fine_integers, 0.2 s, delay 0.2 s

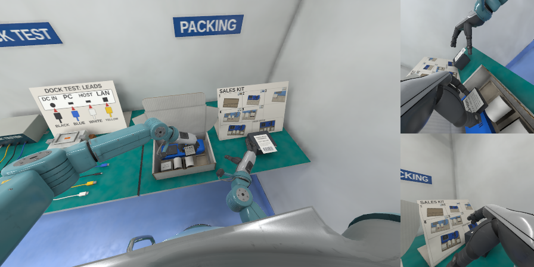R 400 -242 153, 86 -1 -50, 25 -87 43, 96, tips 15 -12 123, 21 106 124, 4 106 125. L 471 -36 111, 12 -4 -99, -6 100 -5, 31, tips 15 -15 125, 15 -76 126, 6 -45 63. Base. Head -12 50. Camera 114 -14 656, 63 -13 -77, -20 -98 0
40002,-24202,15250,24339,6468,13941,9600,1502,-1201,12308,2122,10562,12425,404,10632,12533,47109,-3574,11094,-1014,30182,-626,3091,1480,-1455,12466,1536,-7616,12550,639,-4475,6264,0,0,0,-2014,8787

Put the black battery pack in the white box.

40002,-24291,15223,24345,6467,13953,9600,1500,-1198,12309,2123,10560,12426,403,10630,12534,44924,-8919,5007,166,30153,-681,1542,1628,-2952,12267,1611,-6236,12328,641,-4481,6261,3,-11,1,-1990,8790
